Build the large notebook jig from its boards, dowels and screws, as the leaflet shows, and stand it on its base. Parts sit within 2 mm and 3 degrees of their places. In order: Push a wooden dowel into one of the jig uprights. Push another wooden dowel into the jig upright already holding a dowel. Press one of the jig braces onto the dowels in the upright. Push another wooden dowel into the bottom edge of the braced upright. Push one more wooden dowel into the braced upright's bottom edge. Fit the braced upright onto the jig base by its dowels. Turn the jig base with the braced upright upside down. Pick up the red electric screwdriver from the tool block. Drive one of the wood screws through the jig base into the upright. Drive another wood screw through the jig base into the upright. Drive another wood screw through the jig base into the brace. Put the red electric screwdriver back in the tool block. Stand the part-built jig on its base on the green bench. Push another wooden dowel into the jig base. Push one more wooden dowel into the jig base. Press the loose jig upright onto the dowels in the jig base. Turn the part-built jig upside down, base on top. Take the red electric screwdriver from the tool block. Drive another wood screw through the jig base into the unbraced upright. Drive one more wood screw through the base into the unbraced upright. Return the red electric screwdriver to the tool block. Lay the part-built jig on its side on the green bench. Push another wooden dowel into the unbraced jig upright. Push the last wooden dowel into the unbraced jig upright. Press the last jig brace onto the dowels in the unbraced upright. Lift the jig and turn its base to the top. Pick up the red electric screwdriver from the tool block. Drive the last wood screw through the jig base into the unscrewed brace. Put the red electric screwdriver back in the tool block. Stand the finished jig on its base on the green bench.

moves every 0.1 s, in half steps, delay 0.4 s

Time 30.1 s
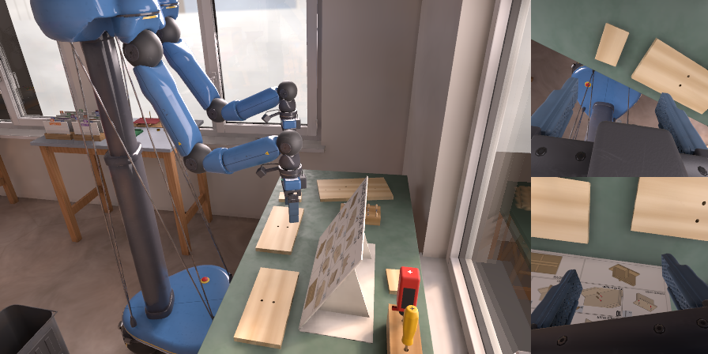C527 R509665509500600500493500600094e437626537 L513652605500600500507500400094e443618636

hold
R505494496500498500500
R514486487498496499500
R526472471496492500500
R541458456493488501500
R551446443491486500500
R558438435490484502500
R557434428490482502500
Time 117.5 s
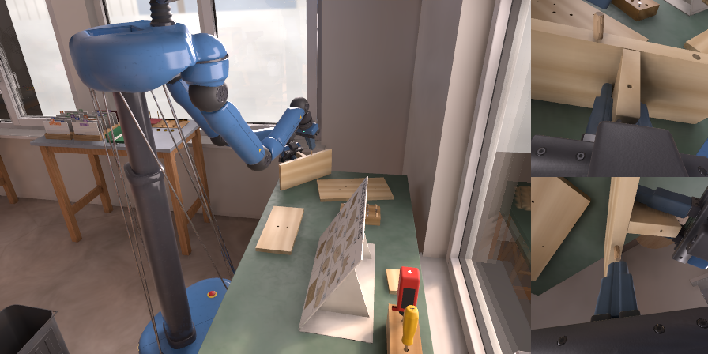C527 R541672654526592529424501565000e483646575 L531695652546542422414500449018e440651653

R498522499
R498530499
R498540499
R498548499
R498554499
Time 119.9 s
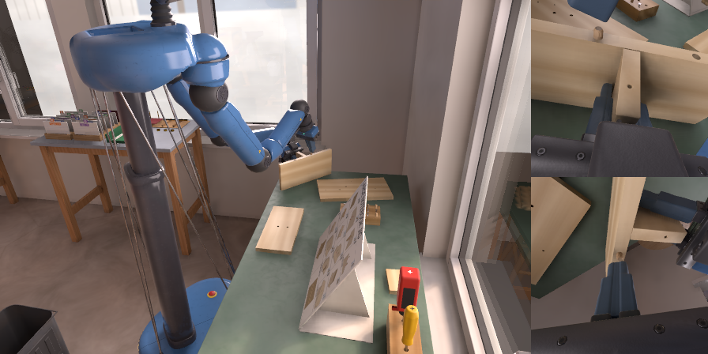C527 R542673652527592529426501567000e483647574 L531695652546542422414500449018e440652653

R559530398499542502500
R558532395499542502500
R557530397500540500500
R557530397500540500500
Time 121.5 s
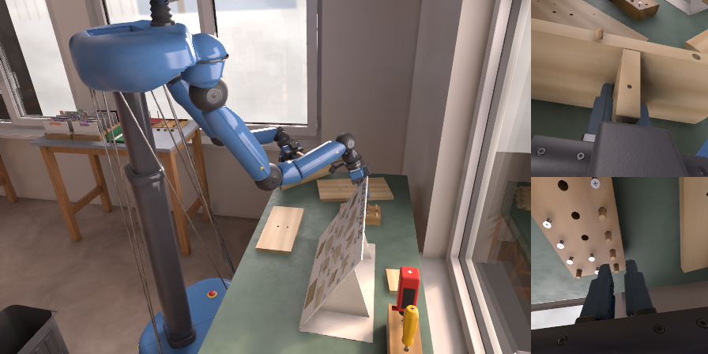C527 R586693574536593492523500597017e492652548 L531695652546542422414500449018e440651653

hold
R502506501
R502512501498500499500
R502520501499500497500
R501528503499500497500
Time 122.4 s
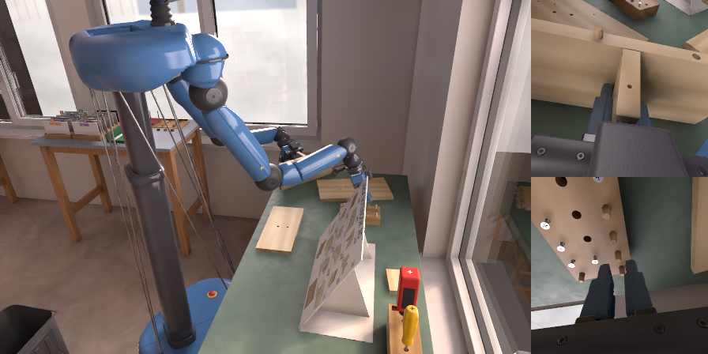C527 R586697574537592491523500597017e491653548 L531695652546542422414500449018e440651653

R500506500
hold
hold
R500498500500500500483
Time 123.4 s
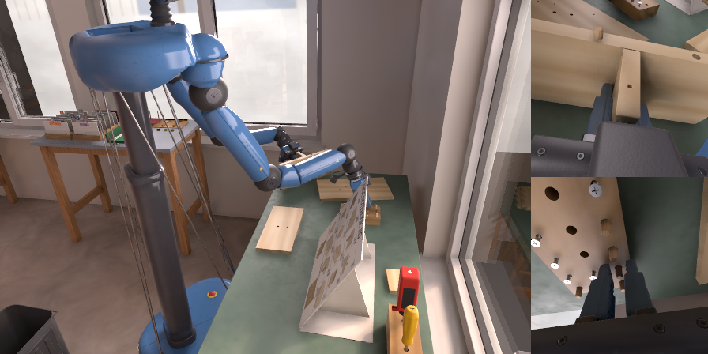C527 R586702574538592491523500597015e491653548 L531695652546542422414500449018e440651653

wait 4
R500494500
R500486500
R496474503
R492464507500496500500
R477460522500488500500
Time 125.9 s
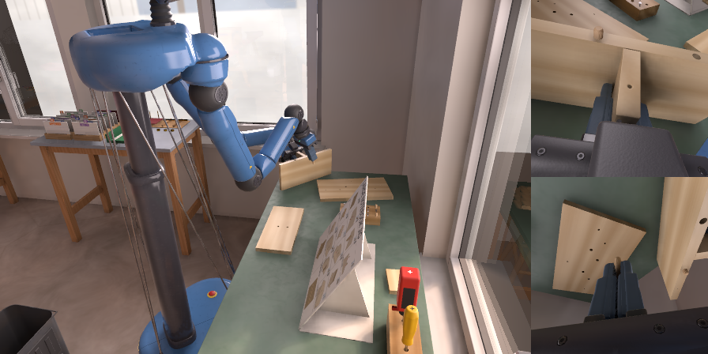C527 R534670627532592523441500581006e473656559 L531696652546542422414500449018e440651653

R478518520500490500500
R491522509
R499516502
R501508498
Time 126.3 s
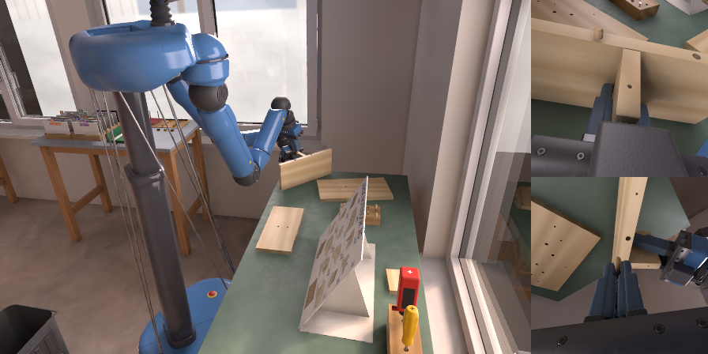C527 R521667639527592529426500567006e471655564 L531696652546542422414500449018e440651653

hold
R500500500
hold
hold
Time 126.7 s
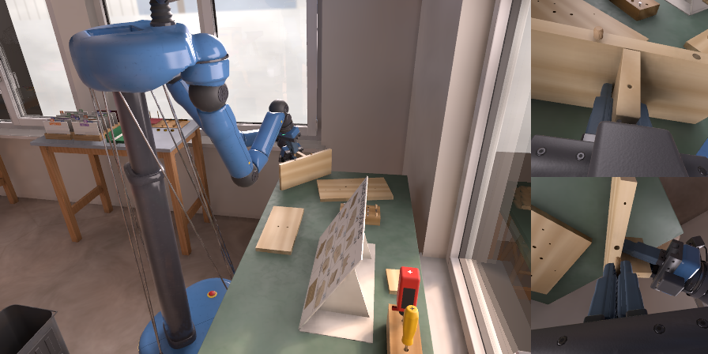C527 R520670641526592529425500566006e470656563 L531696652546542422414500449018e440651653

R500502500
R500506500500498500500
R500508500
R500508500
R500510500
R500510500
R500510500
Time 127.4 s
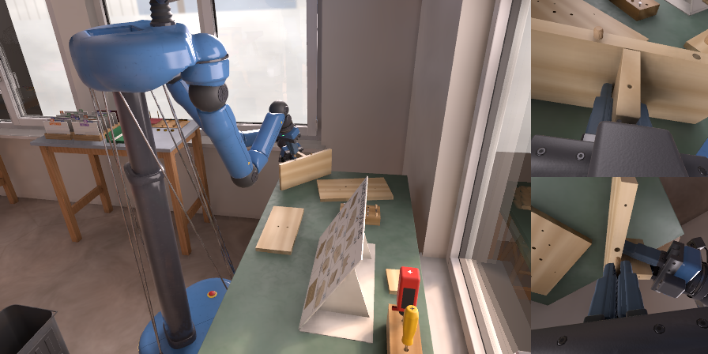C527 R520671641526592530424500565006e470656562 L531696652546542422414500449018e440651653

R500510500
R500510500
R499510497
R499510497
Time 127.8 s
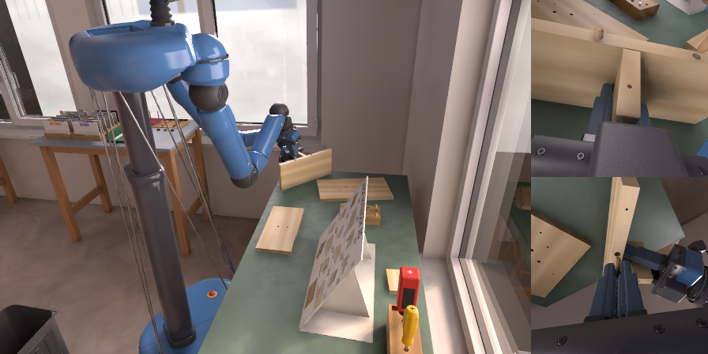C527 R520673641526592530424500565006e470656562 L531696652546542422414500449018e440651653

R500512500
R500514500
R500516500
R500520500
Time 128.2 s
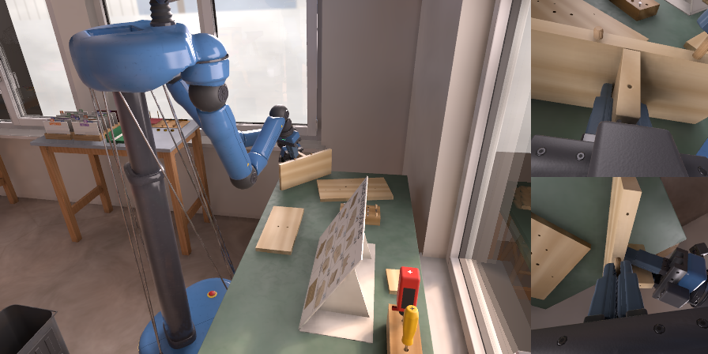C527 R520675641526592530424500565006e469657561 L531696652546542422414500449018e440651653

R500522500
R500522500
R500524500
R500500500499500502500 L502500501
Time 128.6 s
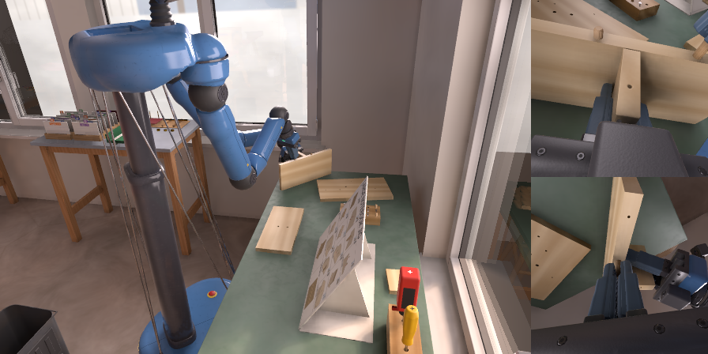C527 R520677641527592530424500565006e469657560 L531696652546542422414500449018e440651653

hold
hold
R500498500
hold
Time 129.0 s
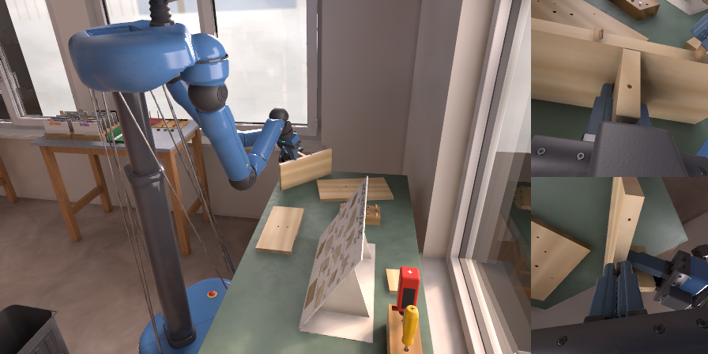C527 R520677641527591531424500565006e469657560 L531696652546542422414500449018e441651653

hold
R500498500499500502500
R498498499499500502511
R498498499500500500500
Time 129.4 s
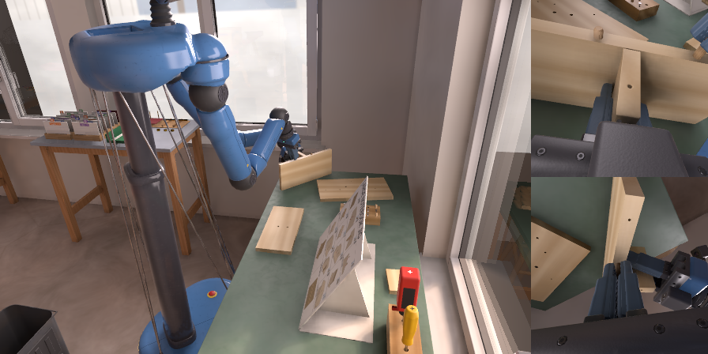C527 R520677641526592530424500565006e469657560 L531696652546542422414500449018e441651653

hold
hold
R500498500
hold
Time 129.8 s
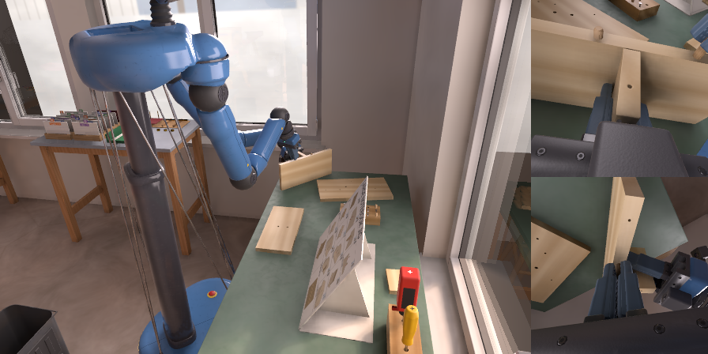C527 R520677641526592530424500565006e469657560 L531696652546542422414500449018e441651653

hold
hold
R502496501
R503490504
R506484505
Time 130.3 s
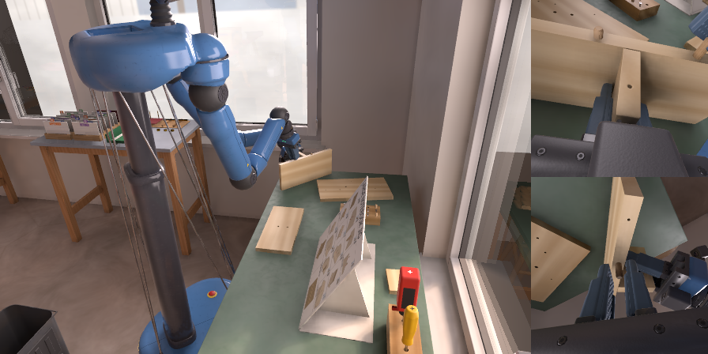C527 R520677641526592530424500565017e469657560 L531696652546542422414500449018e441651653

R507482508
R505484507498500499500
R504488505
hold
R500498500
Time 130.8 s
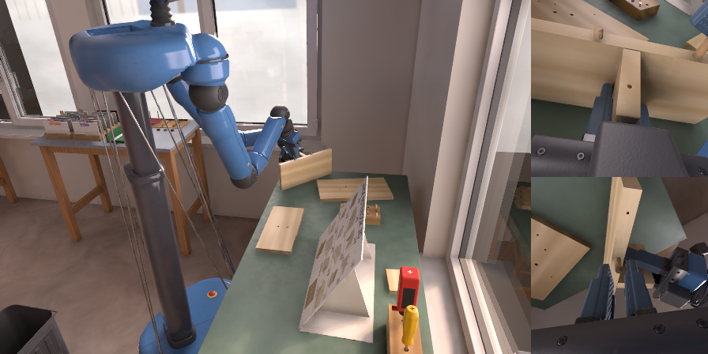C527 R521675642526592530424500565017e471656563 L531696652546542422414500449018e441651653

R500500500500500500483
hold
hold
hold
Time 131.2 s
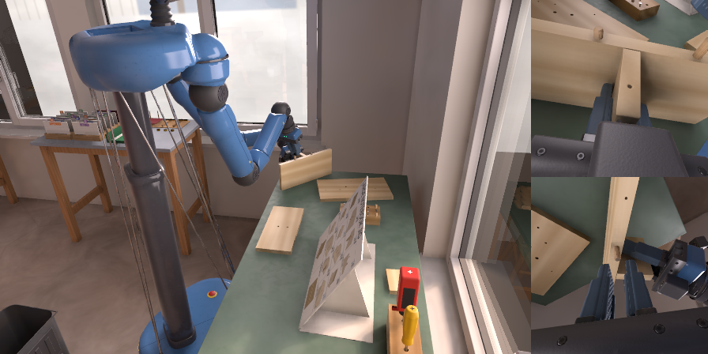C527 R522673643526592529424501565017e471655564 L531696652546542422414500449018e441651653

hold
R498498499
R498500499
R500506500
R500514500
R500520500
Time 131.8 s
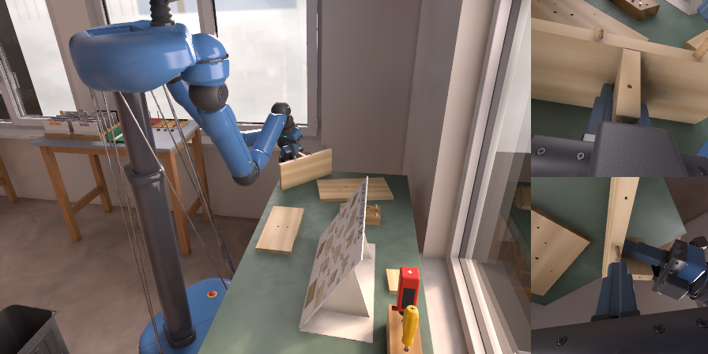C527 R522673643526592529424501565000e471655564 L531696652546542422414500449018e441651653

R501524498
R501534498
R500544500
R500548500
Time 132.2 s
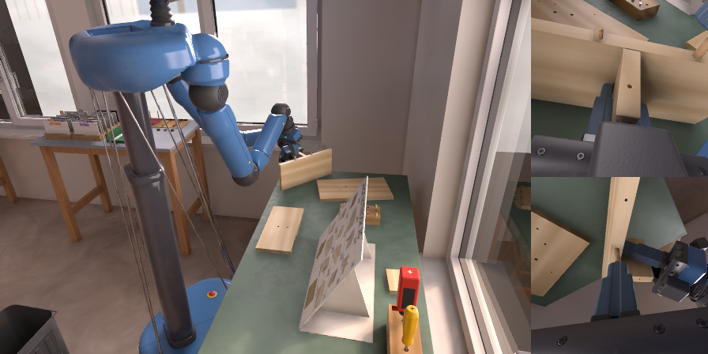C527 R522674643526592529424501565000e471655563 L531696652546542422414500449018e441651654

R500552500
R500550500
hold
hold
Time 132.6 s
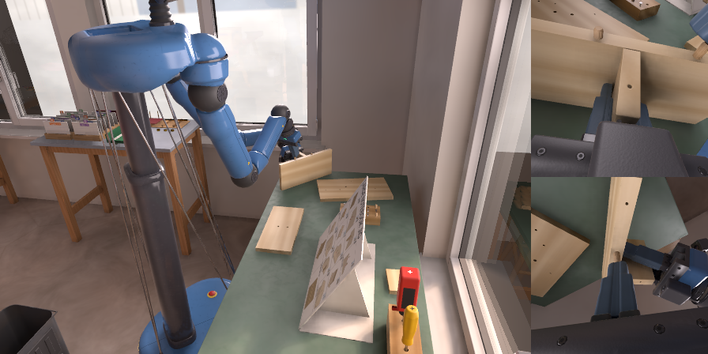C527 R522676643527591530424501565000e470656562 L531696652546542422414500449018e441651654

R500520500 L500494500
R499494497 L500488500
R501476494501498503500 L500474500500500500500
R504458488507496499534 L499460497496498503500
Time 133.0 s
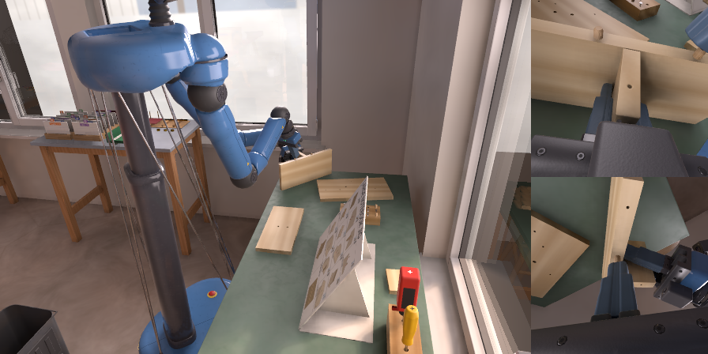C527 R522677643528591531424501565000e470656562 L531696652546542422414500449018e441651654

R511452470514488498500 L497452489485496508500
R521452450521480499500 L497446483475492514500
R535456432529472501500 L502442479466486523500
R541458420536466500500 L503442472458482530500
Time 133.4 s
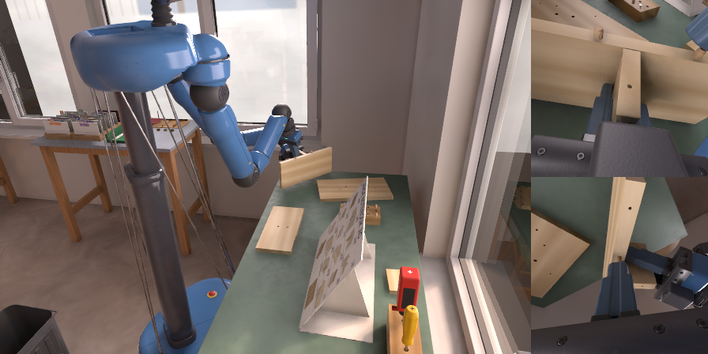C527 R523672642526591531423500564000e471656562 L531691652546543422415498448018e439652652

R543460412540464500500 L502442470451480534500
R541458411540464500500 L501442471449480534500
R536460417536466500500 L500450473449480534500
R530466428531470500500 L500460473449480534500
